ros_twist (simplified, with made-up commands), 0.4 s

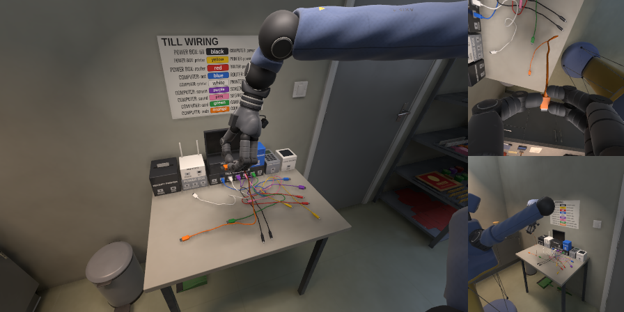R 584 -160 1173, -9 32 -94, -97 -26 0, 6, tips 0 -17 159, 15 10 161, -15 14 162. Base. Head -17 32. Camera 141 -33 1500, 81 -24 -54, -29 -96 0

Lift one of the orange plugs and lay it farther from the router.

twist: {linear: {x: -0.016, y: 0.131, z: -0.154}, angular: {x: -0.10, y: -0.02, z: -0.05}}
gripper: {position: 0.000}
thumb: {thumb_x: 0.000, thumb_y: 0.000, thumb_z: 0.000}
index: {index_x: 0.000, index_y: 0.000, index_z: 0.000}
middle: {middle_x: 0.000, middle_y: 0.000, middle_z: 0.000}
cmd_vel: {linear: {x: 0.000, y: 0.000}, angular: {z: 0.000}}
head: {pan: 0.00, tilt: 0.00}
